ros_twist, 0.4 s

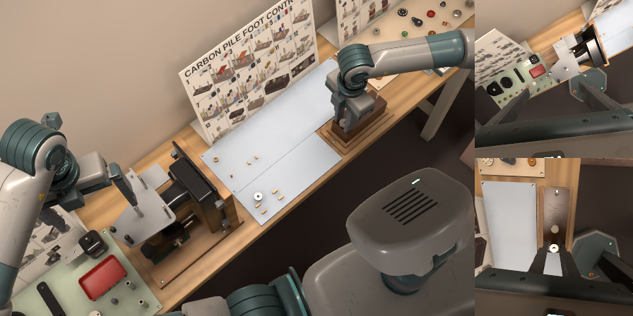R 522 -158 76, 0 0 -100, -97 -24 0, 30. L 361 451 400, 0 0 -100, 0 -100 0, 128. Base. Camera -54 238 1260, 44 -7 -90, -33 -94 -9

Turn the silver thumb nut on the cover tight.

right_twist: {linear: {x: 0.002, y: 0.000, z: 0.000}, angular: {x: 0.02, y: 0.01, z: 1.95}}
right_gripper: {position: 0.030}
left_twist: {linear: {x: 0.000, y: 0.000, z: 0.000}, angular: {x: 0.00, y: 0.00, z: 0.00}}
left_gripper: {position: 0.128}
cmd_vel: {linear: {x: 0.000, y: 0.000}, angular: {z: 0.000}}
